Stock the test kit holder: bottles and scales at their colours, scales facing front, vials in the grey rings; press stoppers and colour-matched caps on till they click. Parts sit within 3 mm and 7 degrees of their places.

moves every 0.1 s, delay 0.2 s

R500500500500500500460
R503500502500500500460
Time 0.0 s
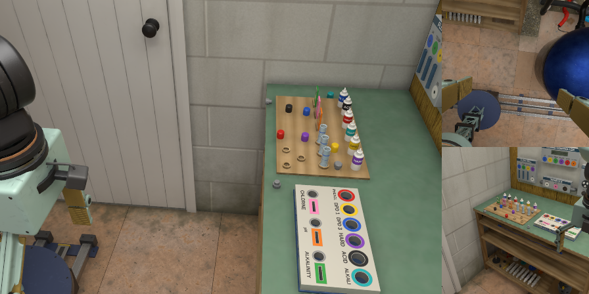C540 R435639341500600500489500401176e379460384

R508500506500500500460
R516501513500500500460
R525502521500500500460
R533502528500500499460
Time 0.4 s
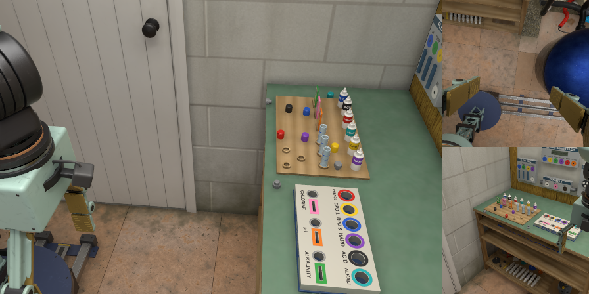C540 R438639343500600500489500401145e380460385

R539502532500500498460
R542502533500500497460
R543503534500500497460
R542503534501499496460
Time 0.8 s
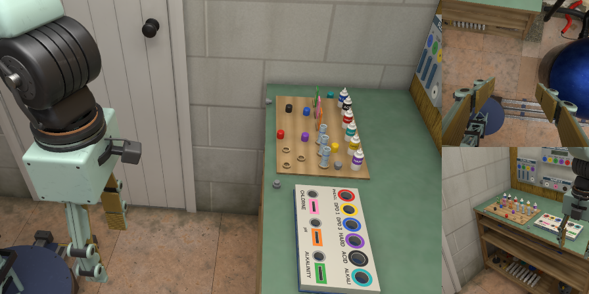C540 R452640355501600499488499401087e387462392

R542503535501499495500
R542504534501500495500
R543504535501500495500
R543503534500500494500
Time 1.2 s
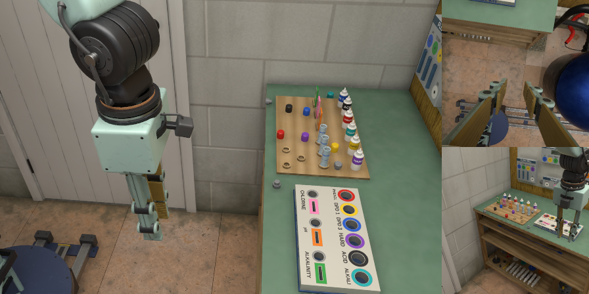C540 R471641371504600499489499401040e397466400

R542503534500499494500
R543504534501499494500
R543505534501500494500
R543505534500500493500
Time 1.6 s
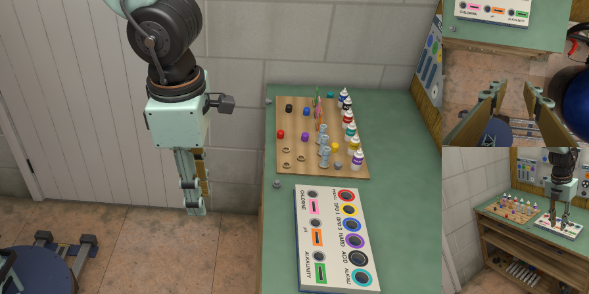C540 R490643386510599498489499401040e405470409

R543504534500499493500
R542505534501499493500
R542506534501500493500
R543506534500500493500
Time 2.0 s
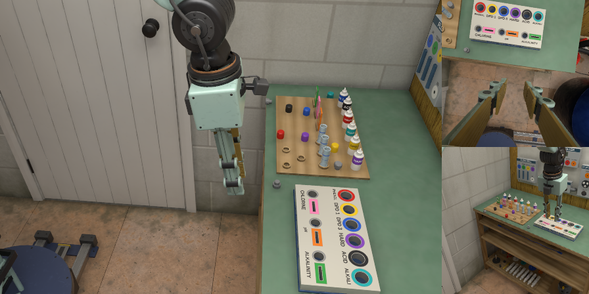C540 R508645401517599497490499401040e414475418

R543506533500499494500
R543506533500499494500
R542507534500500494500
R543507534500500494500
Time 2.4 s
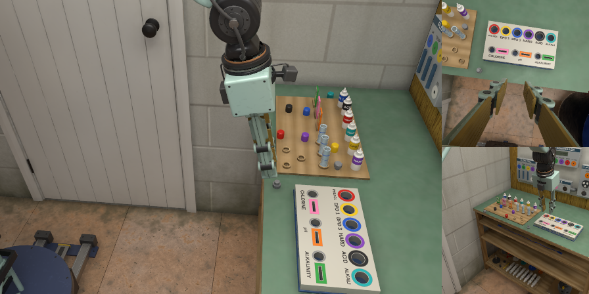C540 R527648416523597497490499401040e422482427

R543509534501499494500
R543509533501499494500
R542509533500500495500
R542511533500500495500
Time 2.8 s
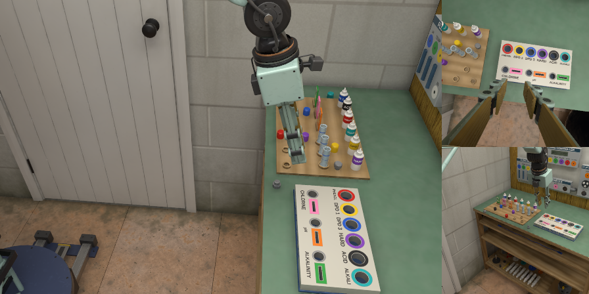C540 R545651431528596497490500400040e431491436

R542512533
R542512533500499496500
R542514532
R541516532
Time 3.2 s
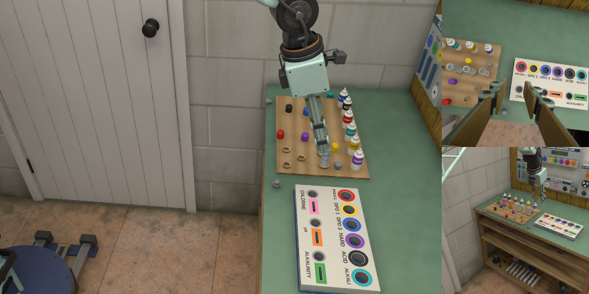C540 R563656446531595496490499401040e440503445

R541518531
R540521530
R538524528
R531523523
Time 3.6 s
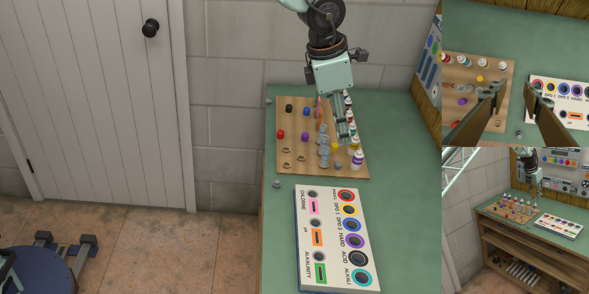C540 R581663461531595496490499400040e450522453

R523520517
R515514509
R509509505
R504505502
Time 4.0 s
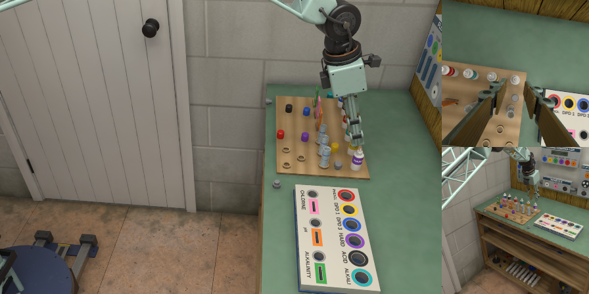C540 R592672471532595496490499400040e458542460

R502501500
hold
hold
hold
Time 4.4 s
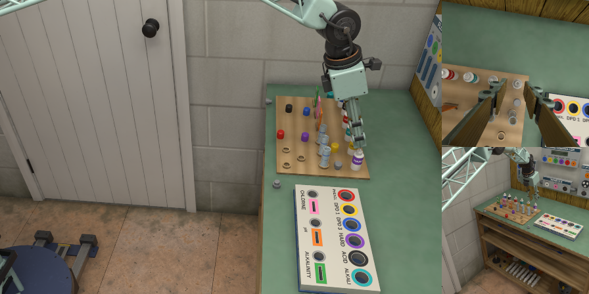C540 R594674471534594496491499400040e459545461

R504502497
R507505495
R506515495501501500500
R503523497
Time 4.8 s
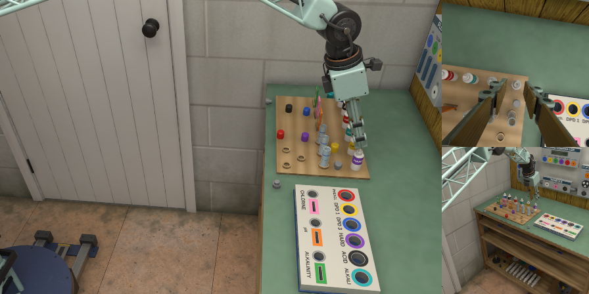C540 R595674471534594496491500400040e459545460

R502526499
R501523499
R500517499
R500510500
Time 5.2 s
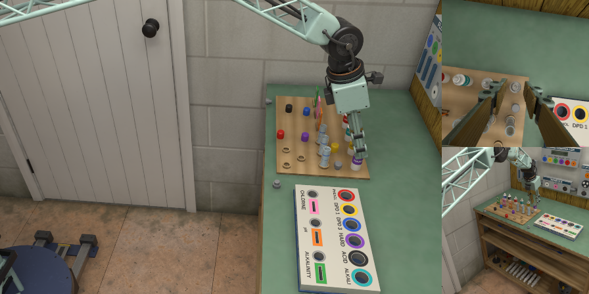C540 R596684470533594497490500401040e462553459

R499505500
R500504500
R500503500
hold
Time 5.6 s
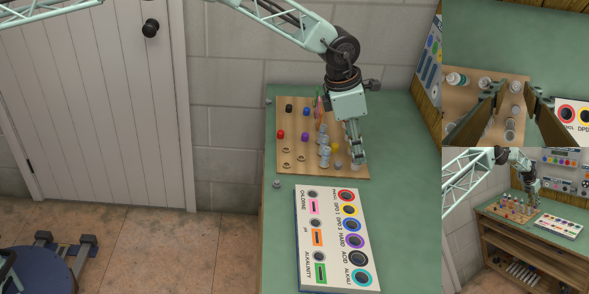C540 R596688469534594497490500401040e462556459

R500500500500500500484
hold
hold
hold
hold
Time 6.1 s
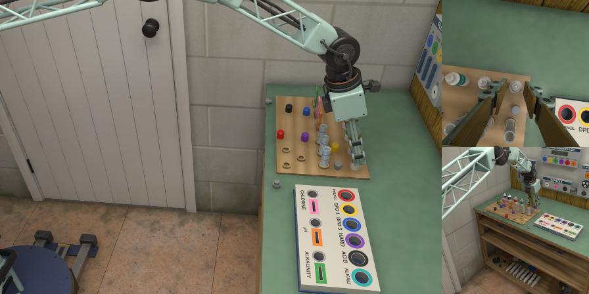C540 R596688470534594497490500401040e463557459

hold
R500499500
R500494499
R499488497
R496483488
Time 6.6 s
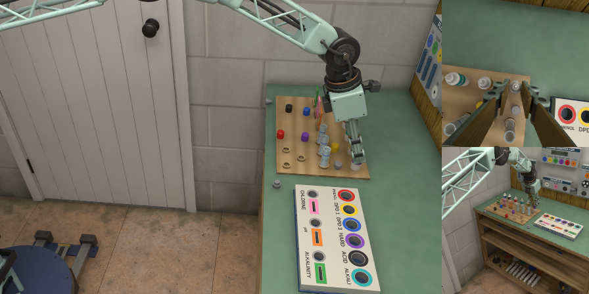C540 R596688469534594497490500401027e463557459

R493481476
R489483462
R487489453
R486495449500500501500
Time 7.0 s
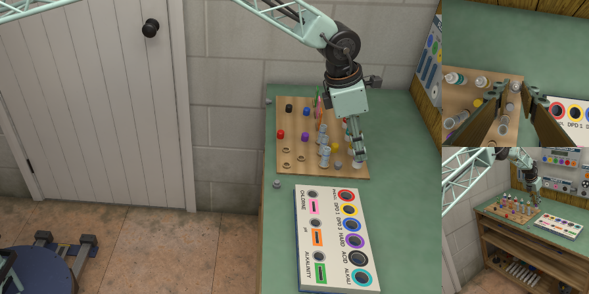C540 R595682464535594496490500401027e461549456

R485497449
R485499448
R485499448
R485500448
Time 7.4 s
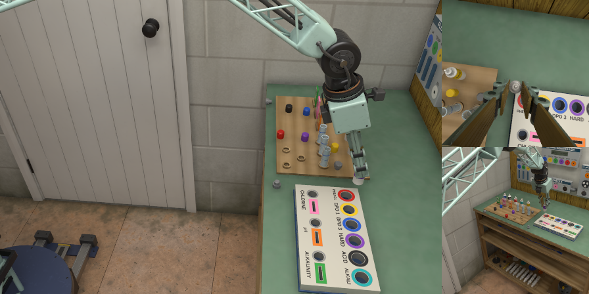C540 R589679442535594497490501400027e458539443

R485500449
R486501450
R486502453
R489503461
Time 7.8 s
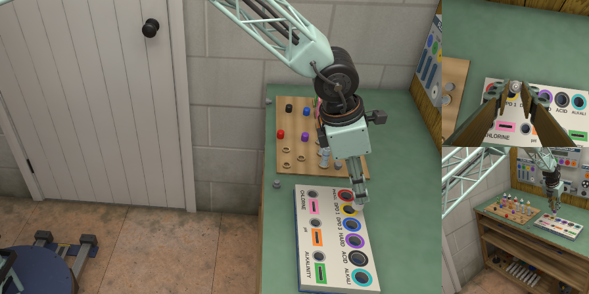C540 R583679419535594497490501400027e456533429

R492503472
R496503483
R498503492
R499502497
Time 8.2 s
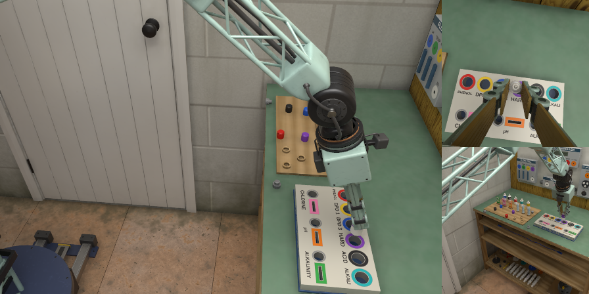C540 R578680402534594498490501400027e454531418

hold
hold
hold
R500502500
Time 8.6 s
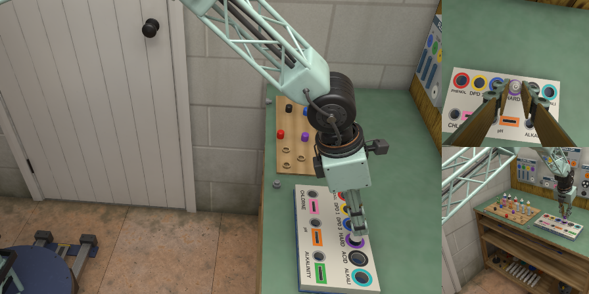C540 R577681400534594497490500401027e454532417

R501504500
R501506500
R500507500
R500509500
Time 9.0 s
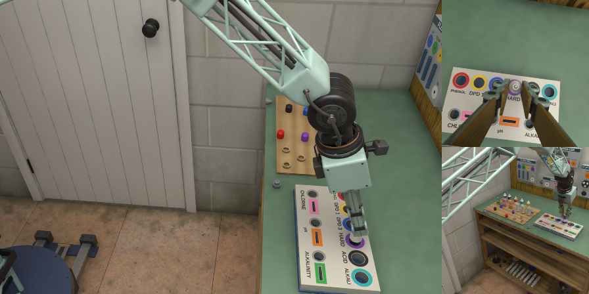C540 R577681400534594497490500401027e454533417

R500510500
R500510500
R500510500
R500509500
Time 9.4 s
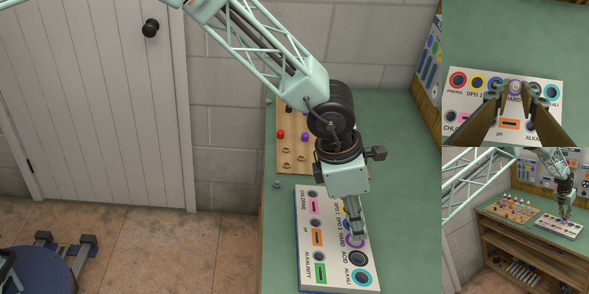C540 R577685400534594497490500401027e455535417

R500507500
hold
hold
R500501500500500500510
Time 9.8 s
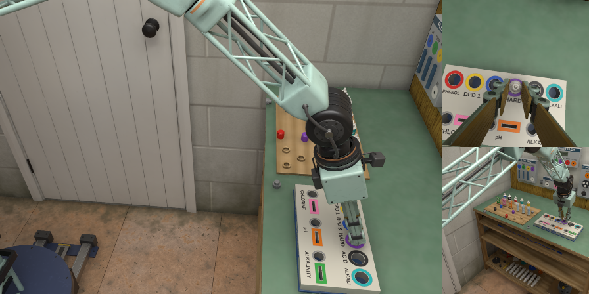C540 R577689400534594497490500401027e456538417

R500501500500500500507
hold
hold
R500499500
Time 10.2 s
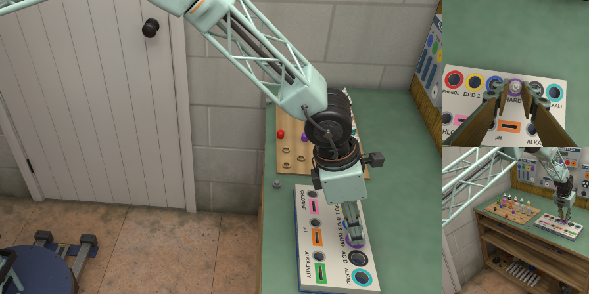C540 R577689400534594497490500401035e456538417

R500493500
R500486501
R501474505
R503466510
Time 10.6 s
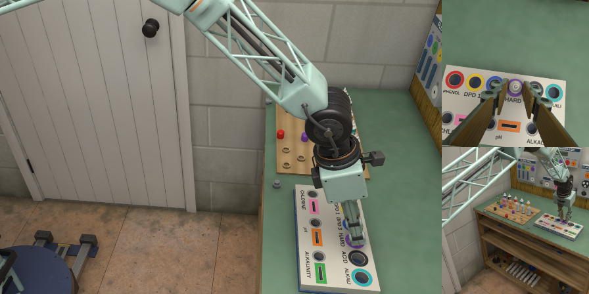C540 R577688400534594497490500401034e456537417

R505464522
R508471534
R512482545
R513492551500500501506
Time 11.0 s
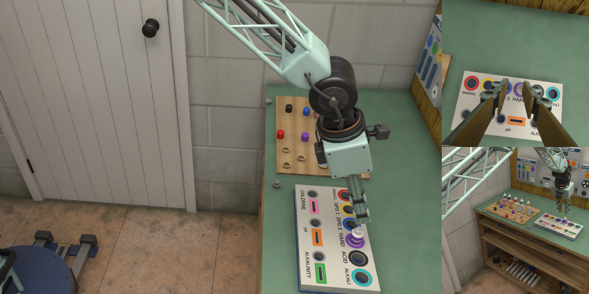C540 R579674407535594497490500401034e453529421

R513498553
R513500553
R514500554
R514500554
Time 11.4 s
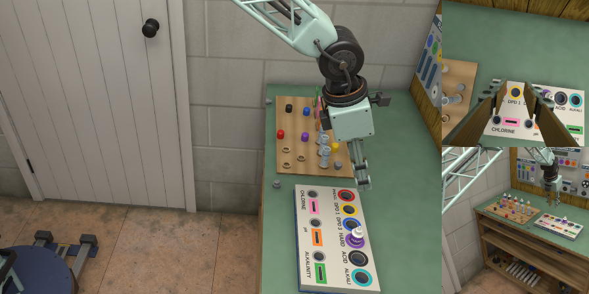C540 R584670429533594497490500401040e454529434

R513500554
R513500553
R514501553
R514502553
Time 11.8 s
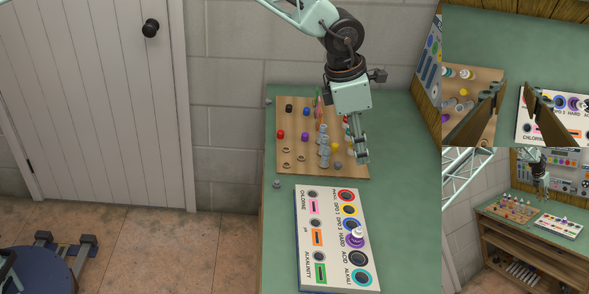C540 R590670453533594496490500401040e457535448

R513505552
R512507549
R510509539
R507511527
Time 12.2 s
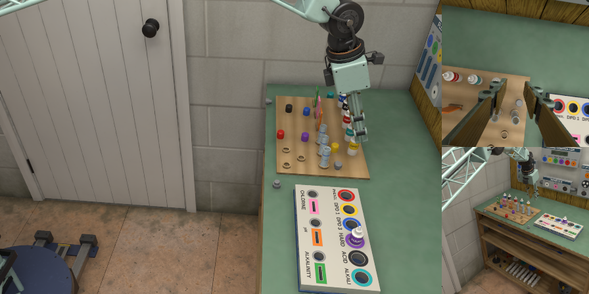C540 R595671476533594496489500401040e459545462

R504510515
R502508506
hold
hold
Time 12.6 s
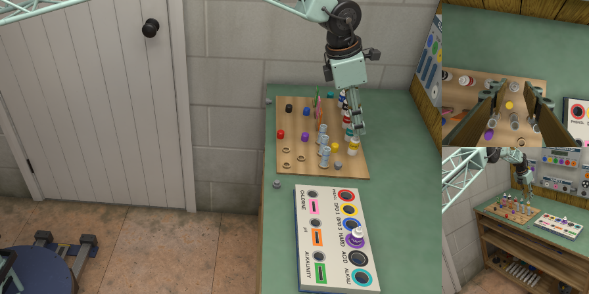C540 R598675486533594496490499401040e461555469

hold
hold
R500507500
R500514500
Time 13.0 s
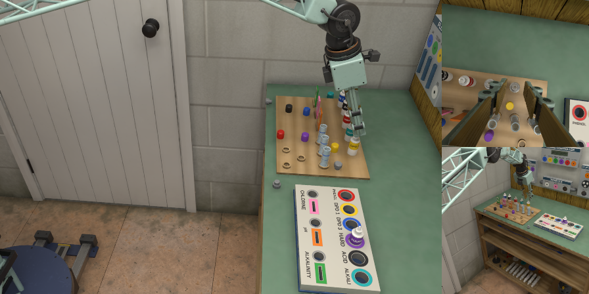C540 R598676486534594497490500401040e461555469

R500522500
R500525500
R500521500500500499500
R500513500
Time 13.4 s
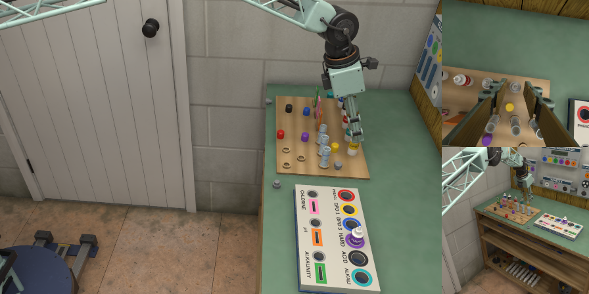C540 R598683486533594497490500401040e462559469

R499506500
R500505500
hold
hold
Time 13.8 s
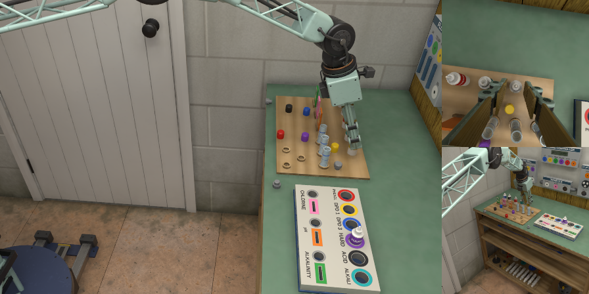C540 R598688486534594497490500401040e462562470

R500500500500500500483
hold
hold
hold
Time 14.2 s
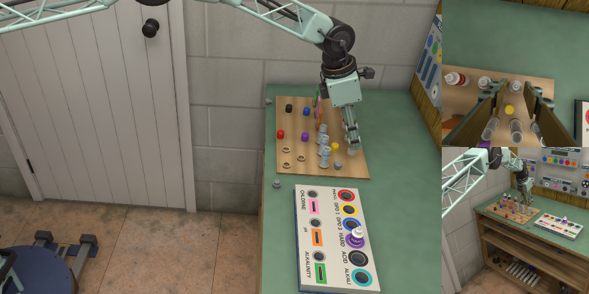C540 R598689487534594497490500401039e462563470

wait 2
R500499500
R500494499
R499489497
R497484490
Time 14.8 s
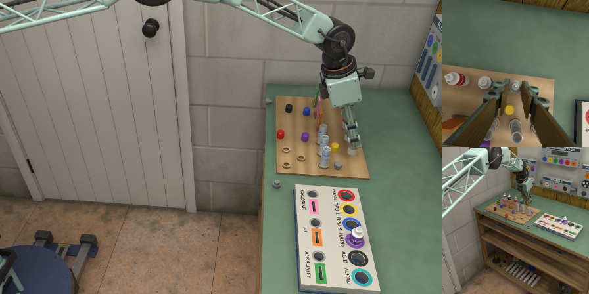C540 R598688486534594497490500401027e462563470

R494482481
R490484468
R487488459
R486494454
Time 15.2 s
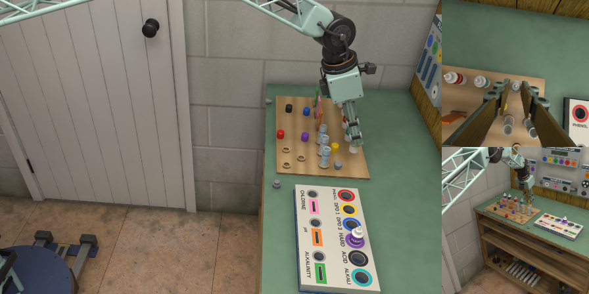C540 R596682480535594496490500401027e461555467

R485495452
R485498452
R485499453
R486500452
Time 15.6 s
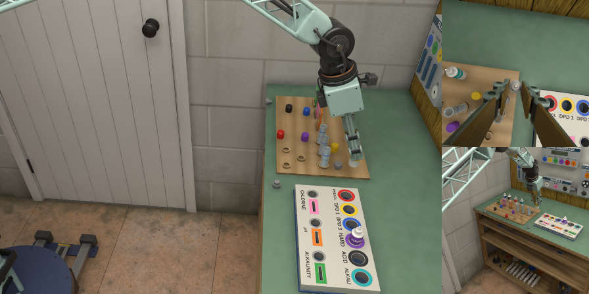C540 R590679460536593497490501400027e459542455

R486500452
R486501455
R487502459
R490502467
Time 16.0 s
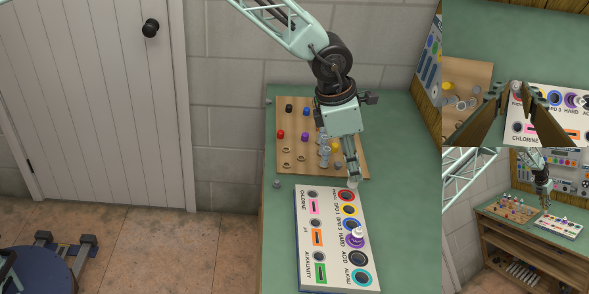C540 R584679439535594497490501400027e457535443

R493504477
R495503486
R498502493
R499502497
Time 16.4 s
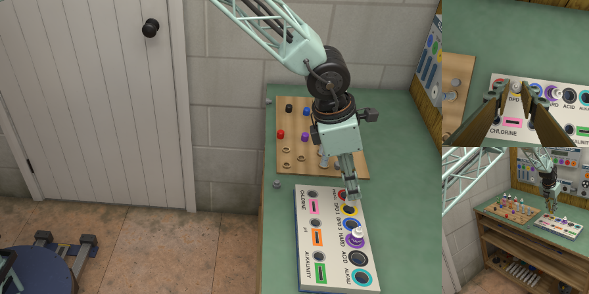C540 R580680426534594498490501401027e455532433

hold
R500500500499500500500
hold
R500500501
